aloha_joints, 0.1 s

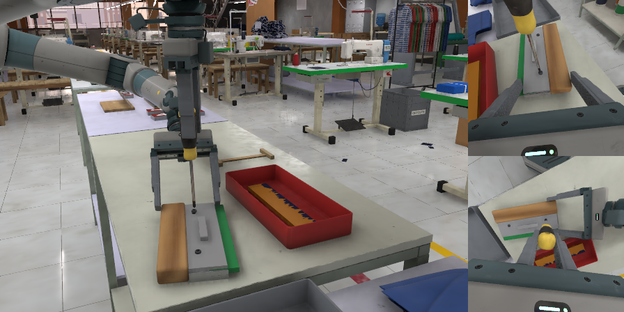R joints 108 46 -100 113 -78 88 95, 553 -233 198, 0 0 -100, 49 87 0, 31. L joints 74 15 -92 91 -78 40 -39, 545 -199 36, -15 -75 -64, -98 20 0, 111. Torso joints 706. Base. Camera 384 -969 389, 31 90 -31, 94 -33 -2
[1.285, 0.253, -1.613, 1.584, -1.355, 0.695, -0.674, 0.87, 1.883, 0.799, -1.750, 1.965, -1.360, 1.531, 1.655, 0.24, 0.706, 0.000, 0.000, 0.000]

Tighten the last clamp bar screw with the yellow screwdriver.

[1.286, 0.254, -1.614, 1.586, -1.357, 0.693, -0.669, 0.83, 1.846, 0.799, -1.699, 1.963, -1.372, 1.560, 1.018, 0.00, 0.706, 0.000, 0.000, 0.000]
